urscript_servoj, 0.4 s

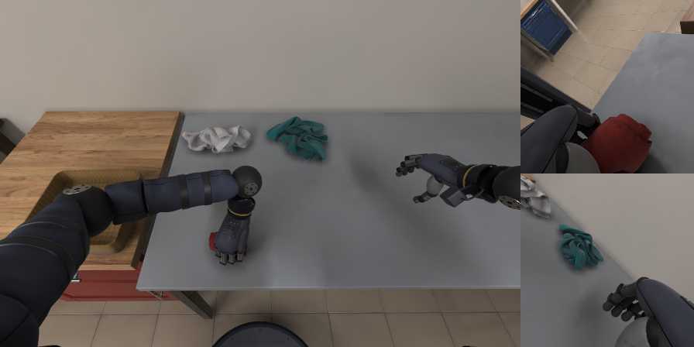R joints 24 90 -47 118 53 -26 34, 476 -376 983, 17 5 -98, 95 25 17, 59, tips 15 10 125, 21 84 126, 4 84 126, -12 85 122, -27 87 109. L joints 56 19 -88 88 80 -102 -132, 380 83 829, 10 -3 -99, 91 -40 10, 33, tips 15 -24 124, 21 -71 125, 4 -72 125, -12 -67 122, -28 -68 109. Torso joints 774. Base. Head 0 52. Camera 125 0 1478, 62 0 -79, 0 -100 0
servoj([0.4201, 1.5747, -0.8213, 2.0642, 0.9318, -0.4522, 0.5889]) # right
rq_move(97) # right
set_thumb([0.015, 0.010, 0.125]) # right
set_index([0.021, 0.084, 0.126]) # right
set_middle([0.004, 0.084, 0.126]) # right
set_ring([-0.012, 0.085, 0.122]) # right
set_little([-0.027, 0.087, 0.109]) # right
servoj([0.9830, 0.3342, -1.5395, 1.5353, 1.4045, -1.7753, -2.3064]) # left
rq_move(169) # left
set_thumb([0.015, -0.024, 0.124]) # left
set_index([0.021, -0.071, 0.125]) # left
set_middle([0.004, -0.072, 0.125]) # left
set_ring([-0.012, -0.067, 0.122]) # left
set_little([-0.028, -0.068, 0.109]) # left
set_torso([0.774])
set_base([0.000, 0.000, 0.0000])
set_head([0.0016, 0.9074])

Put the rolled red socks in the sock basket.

servoj([0.4201, 1.5747, -0.8214, 2.0650, 0.9297, -0.4525, 0.5908]) # right
set_thumb([0.015, 0.009, 0.125]) # right
set_index([0.021, 0.083, 0.126]) # right
set_middle([0.004, 0.084, 0.125]) # right
servoj([1.0720, 0.3975, -1.5291, 1.6352, 1.5486, -1.7556, -2.1534]) # left
rq_move(173) # left
set_thumb([0.014, -0.025, 0.124]) # left
set_index([0.021, -0.070, 0.125]) # left
set_ring([-0.012, -0.066, 0.122]) # left
set_base([0.000, 0.000, 0.0004])
